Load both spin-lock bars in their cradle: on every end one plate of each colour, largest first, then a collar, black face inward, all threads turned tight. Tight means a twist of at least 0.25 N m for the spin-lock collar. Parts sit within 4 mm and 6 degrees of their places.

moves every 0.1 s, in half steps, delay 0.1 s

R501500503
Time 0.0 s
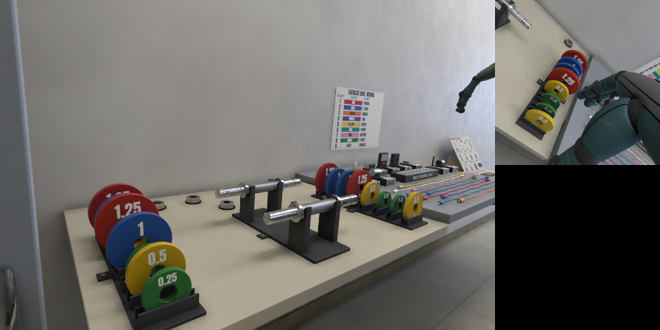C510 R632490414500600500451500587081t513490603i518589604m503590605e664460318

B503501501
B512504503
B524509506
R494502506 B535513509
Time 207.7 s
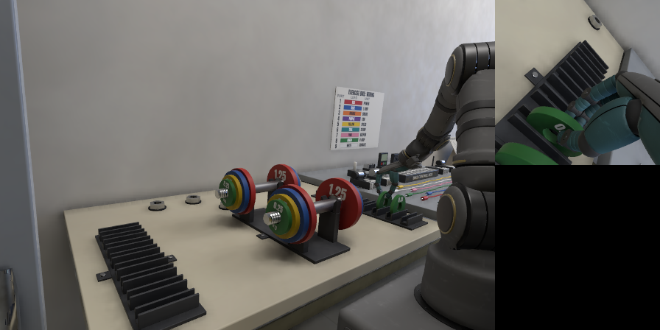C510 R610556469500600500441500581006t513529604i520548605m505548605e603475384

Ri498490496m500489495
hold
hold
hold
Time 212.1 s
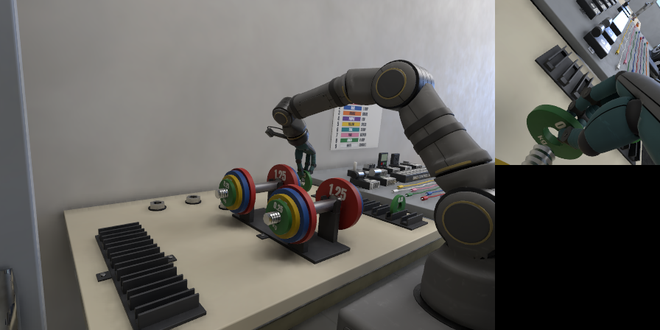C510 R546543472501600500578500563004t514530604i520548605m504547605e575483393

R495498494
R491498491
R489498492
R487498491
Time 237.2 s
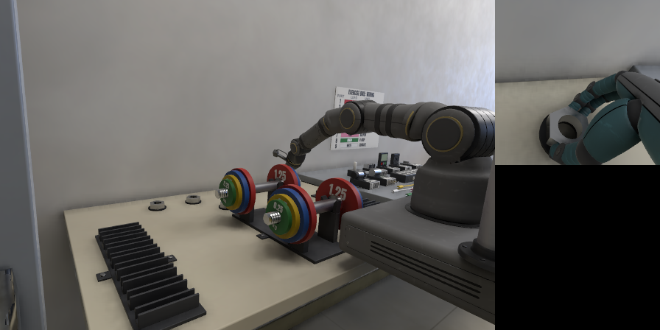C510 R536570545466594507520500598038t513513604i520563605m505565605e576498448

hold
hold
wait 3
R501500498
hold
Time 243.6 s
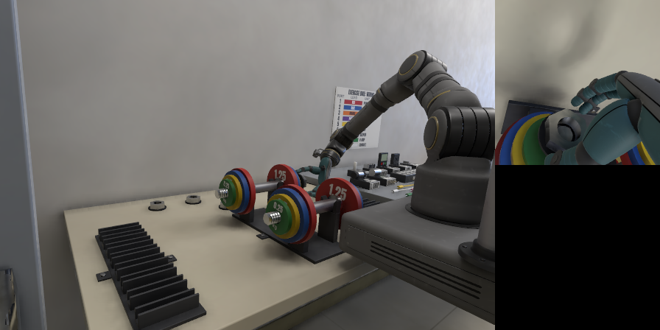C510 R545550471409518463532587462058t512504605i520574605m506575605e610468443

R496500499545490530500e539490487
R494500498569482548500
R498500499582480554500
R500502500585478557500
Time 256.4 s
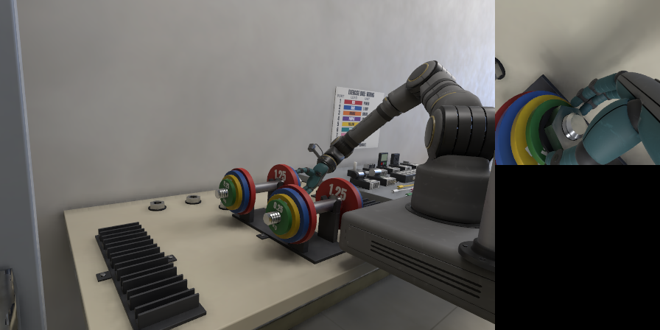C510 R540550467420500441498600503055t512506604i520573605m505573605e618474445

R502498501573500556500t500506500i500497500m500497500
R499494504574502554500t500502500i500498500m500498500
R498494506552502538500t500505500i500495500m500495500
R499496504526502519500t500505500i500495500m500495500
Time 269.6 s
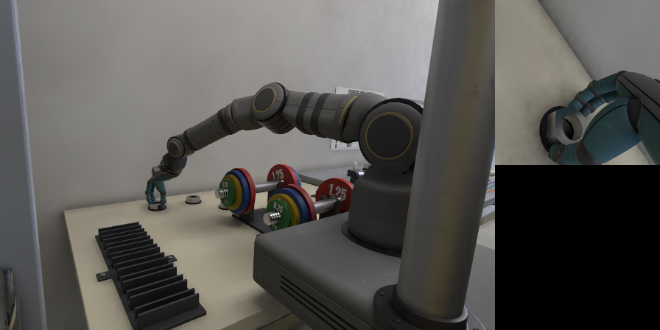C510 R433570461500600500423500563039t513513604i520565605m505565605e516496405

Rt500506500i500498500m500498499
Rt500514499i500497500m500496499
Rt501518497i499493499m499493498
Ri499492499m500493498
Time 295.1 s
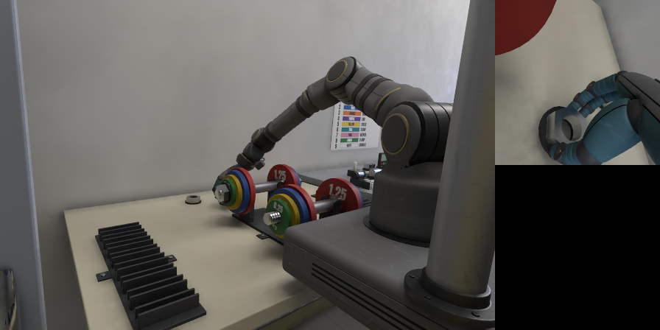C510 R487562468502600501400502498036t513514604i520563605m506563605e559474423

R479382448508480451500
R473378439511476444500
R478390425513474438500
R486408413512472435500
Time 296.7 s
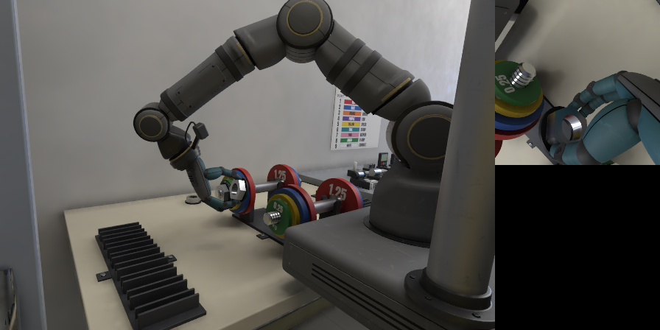C510 R497541396584518552494597475036t513514604i520563605m506563605e524463381

R551552411506486467500
R549536449504490478500
R534518480501496488500
R518508496t502517497i499491499m499492498
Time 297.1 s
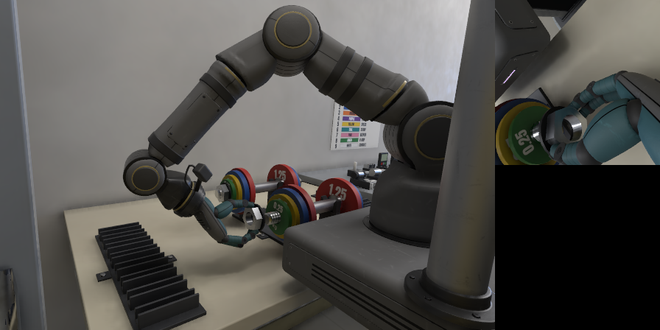C510 R506550381580500560515597479036t513514604i520563605m506563605e517470373

hold
hold
hold
R510500507
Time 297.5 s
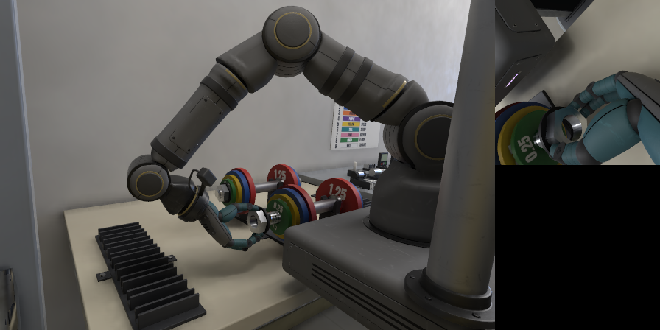C510 R507550381581500559515597479036t513514605i520563606m505563605e517470373

R518500513501500498500
R521500515
R517500514508500503500
R510498510534500525500
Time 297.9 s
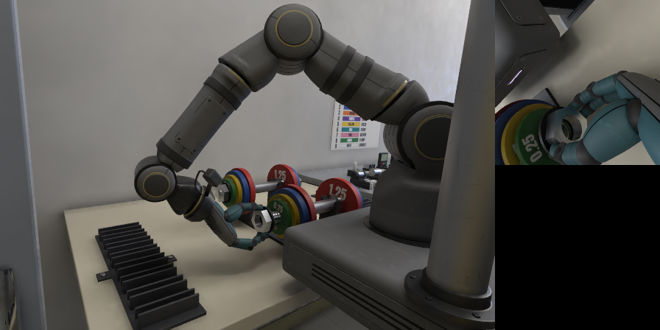C510 R510550383581499559516597481036t513514605i520563606m505563605e518469374

R505498506565500547500
R505498504585500563500
R504498505593500569500
R502498504595500570500
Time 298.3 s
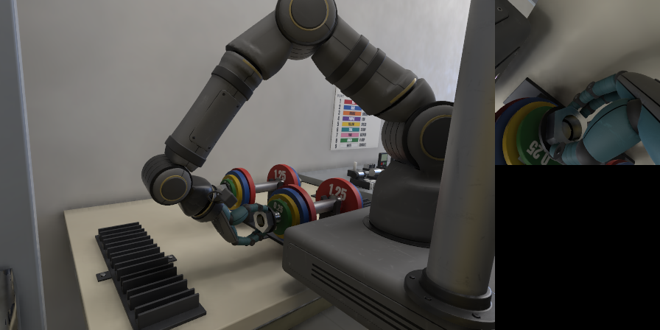C510 R510550383581499559488597519036t513514605i520563606m505563605e521464367

R502498504595500570500
R503498502595500570500
R503498502591498565500
R500498500563498545500
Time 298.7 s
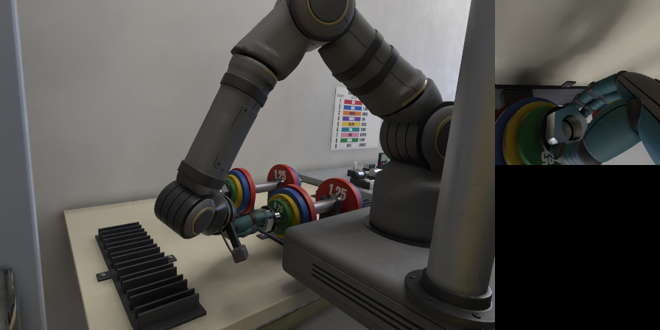C510 R510550384581500558452557567036t513514605i520563606m505563605e522464354

R498498499
hold
R498500499502500501500
hold
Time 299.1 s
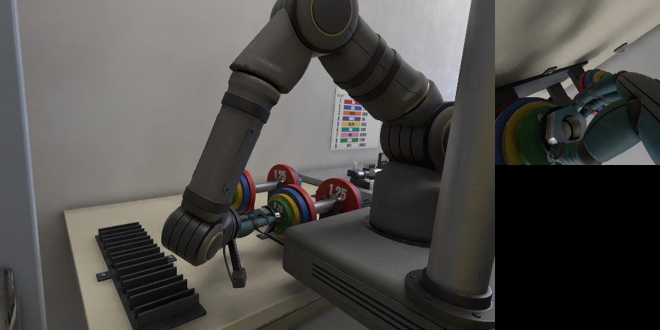C510 R510550384581500559445534576037t513514605i520563606m505563605e521469347

hold
Rt502513498i500493499m500494499
Rt501504500i500498500m500498500
Rt500499500i500501500m500501500
Rt500499500i500501500m500501500
Rt500498500i500502500m500502500
Rt500498500i500502500m500502500
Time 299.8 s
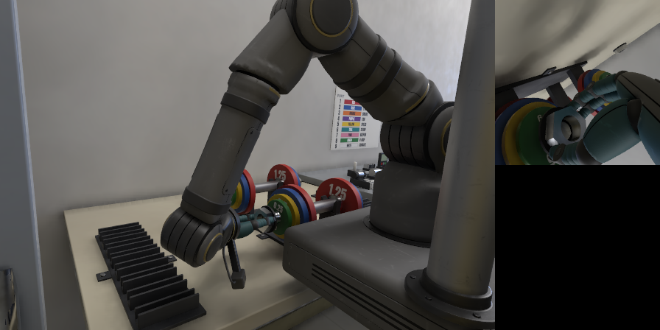C510 R510550383581500559445534576040t513512605i520565606m505565606e521469347

Rt500495500i500507500m500506500
Rt500492500i500510500m500509500
hold
Ri500504499m500505499
R499502504498500499500
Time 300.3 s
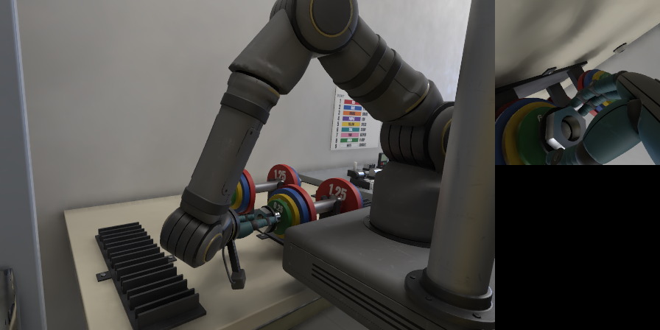C510 R510550383581500559445534576055t512505605i520574606m505573606e521469347

R496514509487500491500
R492526514477498484500
R492538519481498486500
R492542519t500501500
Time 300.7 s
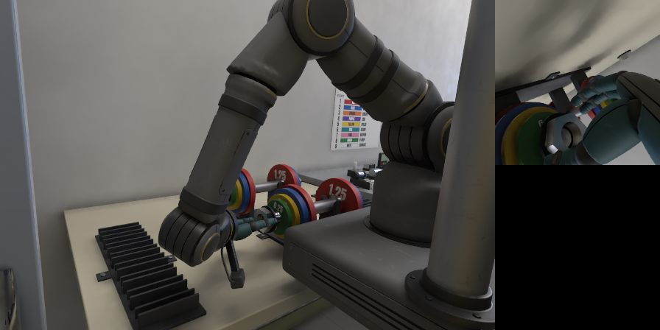C510 R509553385581500559447544573060t512502605i520574605m505575605e519470349

R486538527497500498500
R480528535t501507500
R474510543t499509500
R474492543t496509500
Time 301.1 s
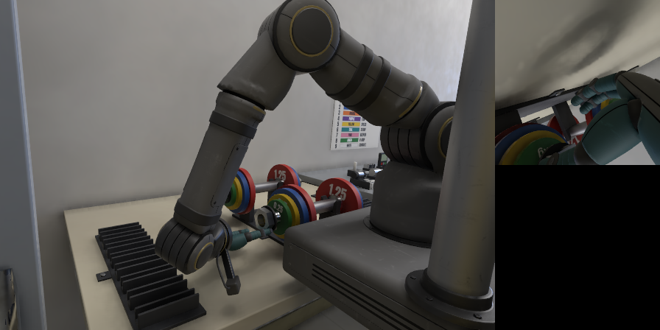C510 R506560389581499559448547572062t517500604i520574605m505575605e516475350

R479474536t493508500
R487462525t491504500
R499454509t491499500
R510454493t493496500
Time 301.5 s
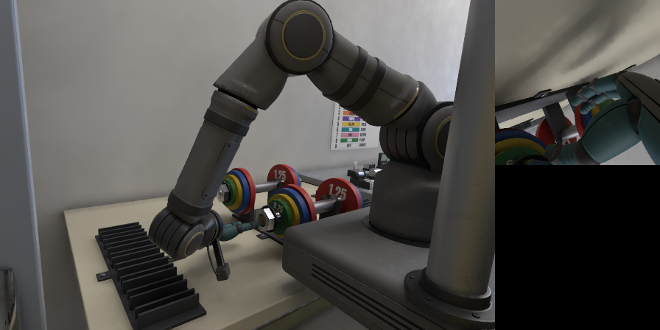C510 R502555394581500559448547572050t514512604i520574605m505575605e517472353

R522462479t495493500
R529476469t498491500
R533494465t501490500
R530510465t504490500
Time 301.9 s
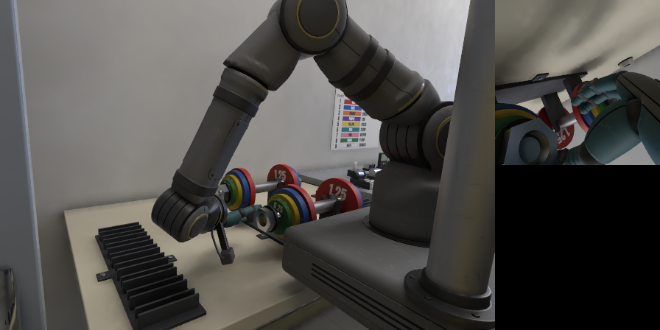C510 R506549391580500559448547571053t505509604i520574605m505575605e521467352

R524528473t507492500
R516540484t509496500
R504546501t510499501
R492544514t509502501
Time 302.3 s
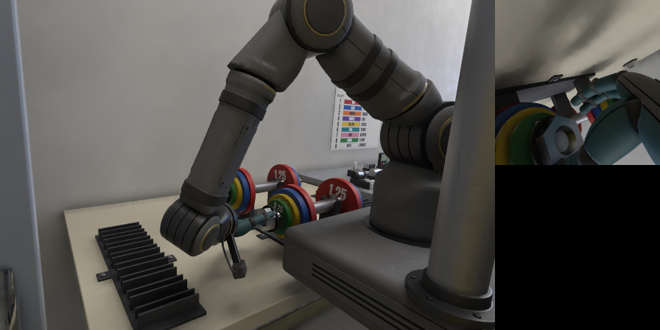C510 R509553386581499559448547571064t507498604i520574605m505575605e520469350

R482536529499500502500t506505501
R478522538t503508501
R475504541t499509501
R476486540t496510500
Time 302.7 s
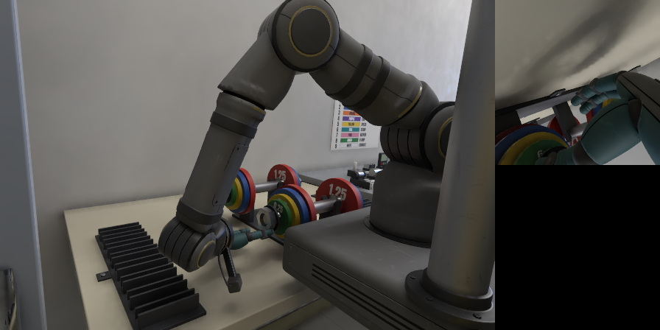C510 R507559391581500559448547571064t520498604i520574605m505575605e516474351

R483470530t494508500
R492458519
R506454502t490499500
R517458487t489495500
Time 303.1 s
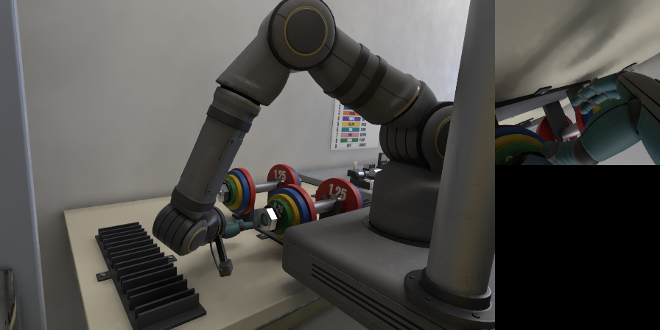C510 R504555395581500559448547571051t520511604i520574605m505575605e517472353

R527468473t491492500
R533484465t495489500
R532502462t500488500
R529520467t504489500
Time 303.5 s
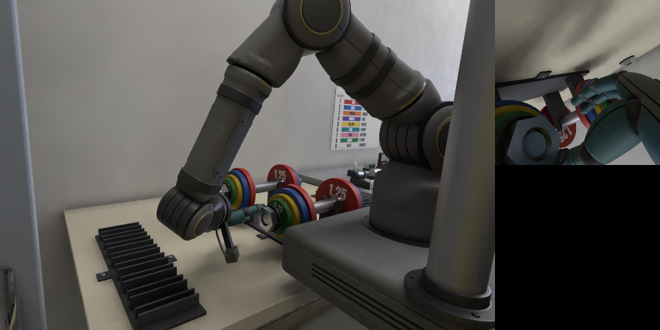C510 R508549391580500559448547571053t505509604i520574605m505575605e522466351

R521534478t507492500
R511544491t509496500
R499546509t509500501
R489542522t508503501
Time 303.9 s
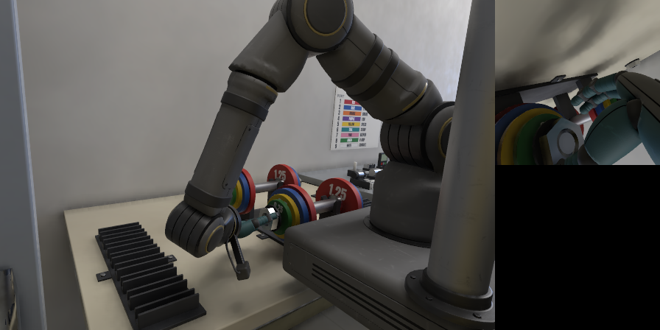C510 R511555387581500559448547571065t509497603i520574605m505575605e519470349

R480528535t505506501
R475514541t502508501
R474494540t498510500
R479478536t495509500
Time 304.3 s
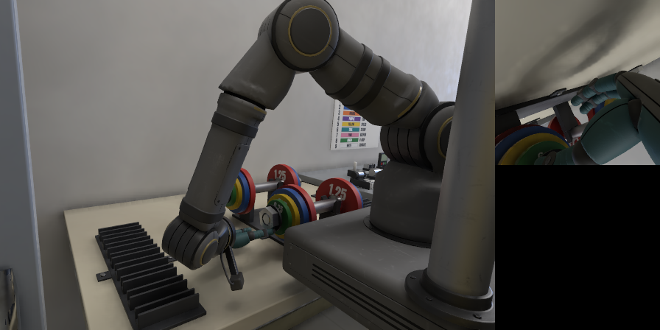C510 R508559391581500559448547571065t520497604i520574605m505575605e517474351

R488462523t491507500
R500456510t489502500
R512456494t490498500
R522462479t491493500
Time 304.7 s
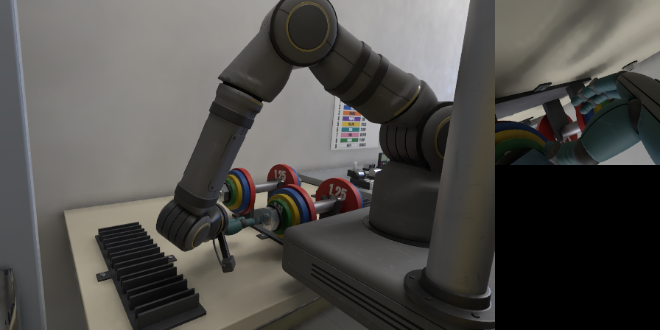C510 R505553396581500559448547571049t516513604i520574605m505575605e519469353

R531476468t494490500
R532492462t498488500
R530512465t502489500
R525528471t506491500
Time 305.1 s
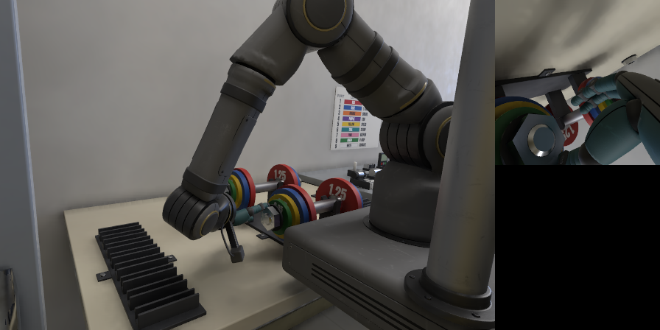C510 R509549391580500559448547571056t504506604i520574605m505575605e522465351

R516540484t508495501
R506546499t510498501
R494544515t509502501
R483536530t507505501
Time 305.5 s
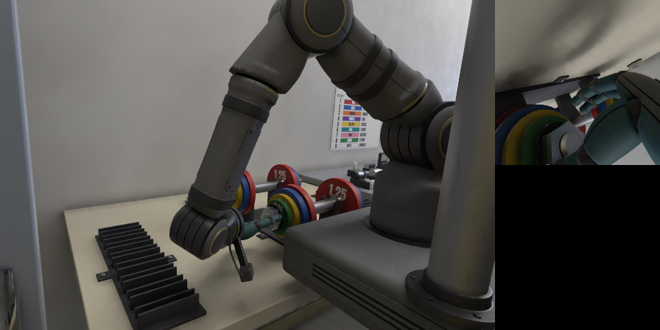C510 R512556388581500559448547571066t511496604i520574605m505575605e519471350

R478522538t504508501
R472504542t500509501
R476484537t497510501
R483470530t495508500
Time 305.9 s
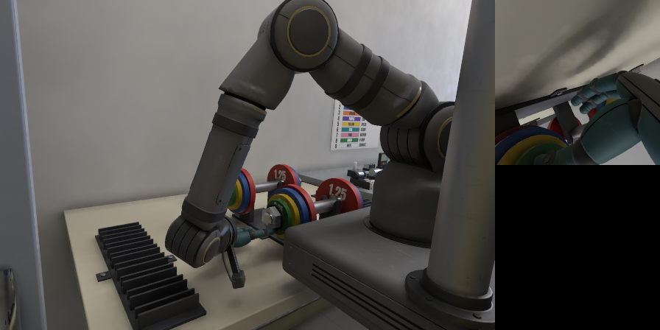C510 R508559394581500559448547572061t523501604i520574605m505575605e517473352

R496458516t493504500
R506454502t491499500
R518458486t489496500
R526468474t489491500
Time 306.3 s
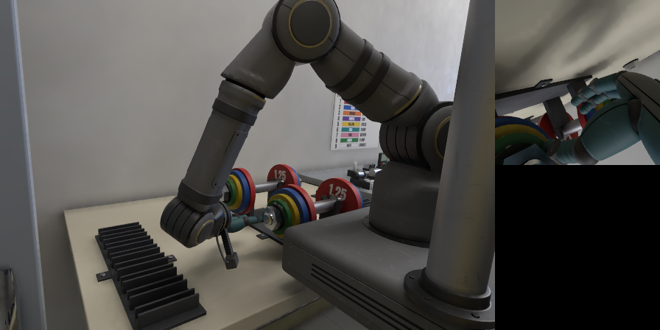C510 R506553397581500559448547571048t519514604i520574605m505575605e519469353

R533484465t493488499
R535500461t499486499
R535506461t503488499
R533506465t507490500
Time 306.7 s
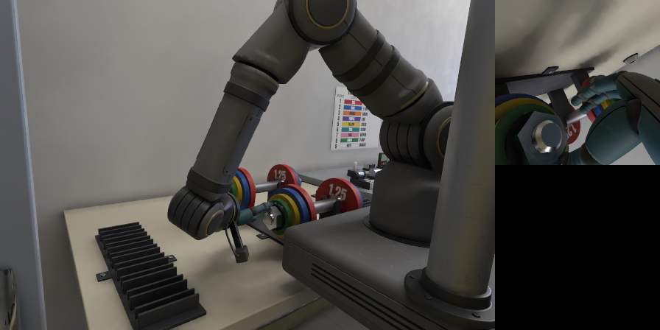C510 R511549392580500559448547571055t503507603i520574605m505575605e522465352

R523502475t509495501
Rt505502501
Rt503505501
hold
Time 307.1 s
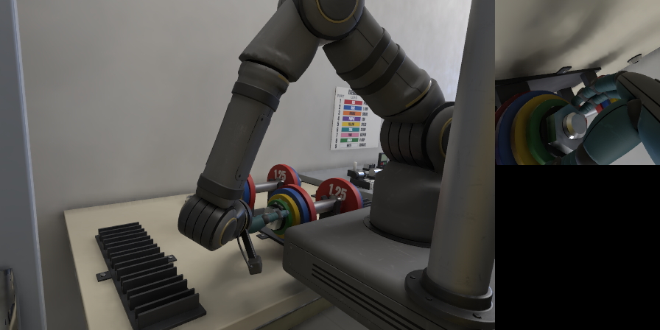C510 R515550386580500559448547571063t512499604i520574605m505575605e523464350

R500500503
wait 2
R500500503
R502502504
hold
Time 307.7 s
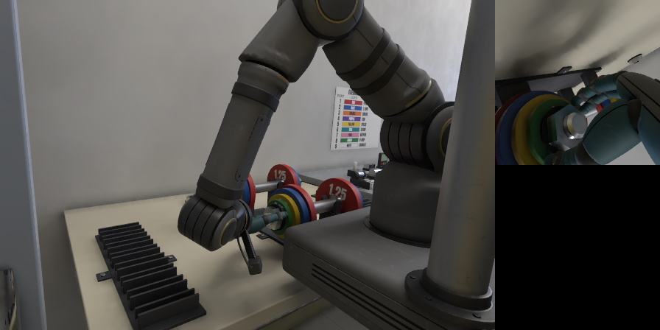C510 R515550387581500559448547571059t512503604i520574605m505575605e523464350

R500500503
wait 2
R500500503472500480500t500503500i500498500m500499500
R499500502445500460500t501510500i499495500m500495500
R499498502425500446500t500504500i500498500m500498500
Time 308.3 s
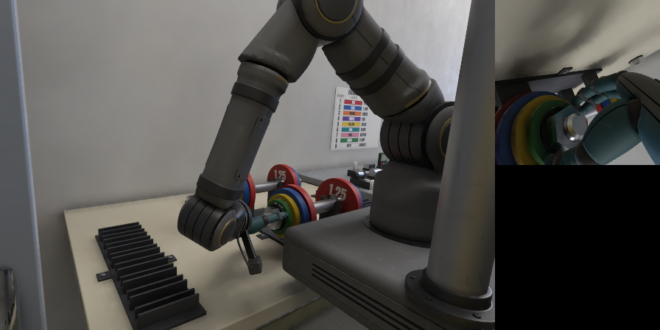C510 R515550387581500559449551569058t512504604i520574605m505575605e523464351

R499498502422500444500t500500501
R500498503422500441500t500497500
R500500503422500441500t500499500i500499500m500498500
R502500501420500443500
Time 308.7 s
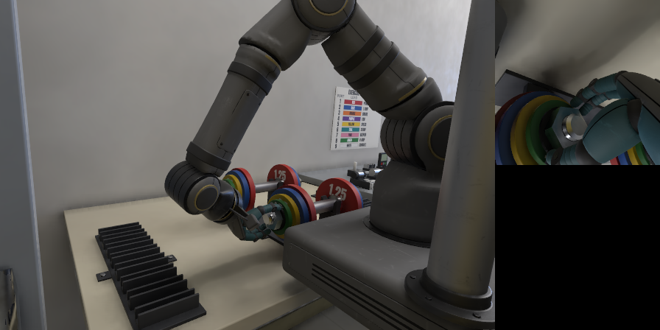C510 R515550387581500559475590535053t513507605i520572605m505573605e524460362

R504498498425500446500i500497500
R503498500448500463500t500504500i500494500m500495500
Rt500504500
Rt500504500i500495500m500495500
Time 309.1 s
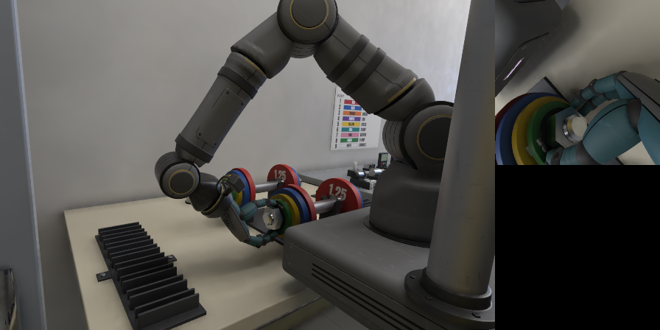C510 R515550386580500560507599491049t513508605i520569605m505570605e522463372

Rt500504500i500495500m500495500
Rt500504500i500495500m500495500
Rt500504500i500498500m500495500
Rt500506499i499497499m500498499
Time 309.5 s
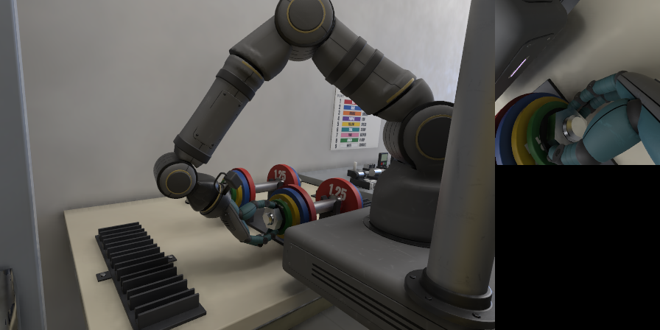C510 R515550386580500560509599488039t513512605i520564605m505564605e522464372

Rt501522495i499490498m500491497
Rt503535488i498482496m500484494
R502498501505500503500t504538485i498480495m499482493
R502500501528500520500t504539485i498479494m499480493
R502502501554500541500i498478494
R502502501572500554500
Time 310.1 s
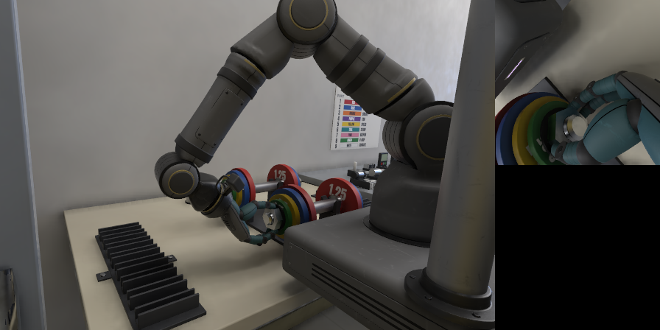C510 R515550386580499559498600504035t511515604i520562605m506563605e523462369

R502502504578500559500t506539484i497480494
R501500506580500560500
R500500507577500558500t515539484i497483495m498478492
R498498506554498541500
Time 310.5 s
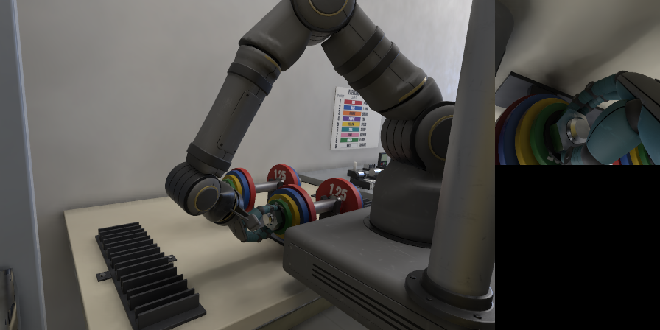C510 R515551386581500559465580548034t502516603i521559605m508564605e524461358

Rt519539484i497483495
hold
Rt518539484m496477491
Rt519540483
